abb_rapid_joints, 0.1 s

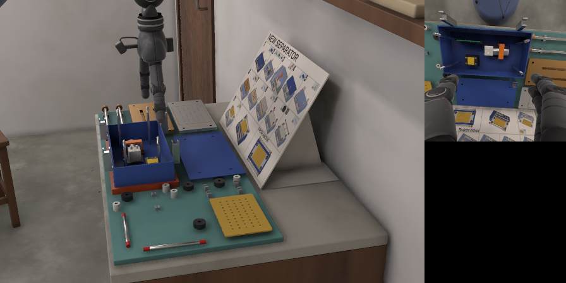R joints 129 14 -112 107 -67 33 90, 669 63 162, 0 0 -100, -5 100 0, 151, tips 0 -89 178, 15 85 180, -15 85 179. Torso joints 524. Base. Camera 580 -1284 650, 15 90 -41, 98 -18 -2
MoveAbsJ [129.1,13.7,-112.3,107.0,-67.1,32.6,89.8], vmax, fine, tool0;
g_MoveTo 151.1;
Set_thumb [0.0,-89.1,177.8];
Set_index [15.2,84.5,179.5];
Set_middle [-15.2,84.6,179.5];
Set_torso [523.7];
Set_base [0.0,0.0,0.0];

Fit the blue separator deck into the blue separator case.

MoveAbsJ [129.1,13.7,-112.3,107.0,-67.1,32.6,89.3], vmax, fine, tool0;
g_MoveTo 152.3;
Set_thumb [0.0,-89.6,176.6];
Set_index [15.2,87.1,178.0];
Set_middle [-15.2,87.1,177.9];
